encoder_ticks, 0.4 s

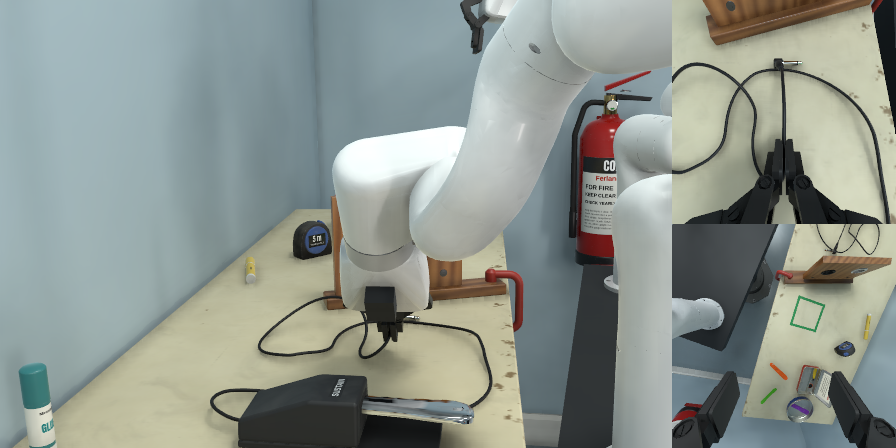R joints 35 -48 -16 122 -1 96 -95, 301 -270 374, 7 23 -97, 88 44 17, 89. L joints 55 -36 -63 165 9 29 -91, 370 237 50, 11 -58 -81, -98 -18 0, 3. Camera 121 1081 373, 34 -91 -22, -94 -34 -4
2445,1499,1861,3432,2032,3143,968,89,2677,1641,1334,3926,2154,2374,1012,3

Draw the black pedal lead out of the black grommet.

2445,1499,1861,3432,2032,3143,968,89,2678,1657,1288,3866,2136,2446,968,0
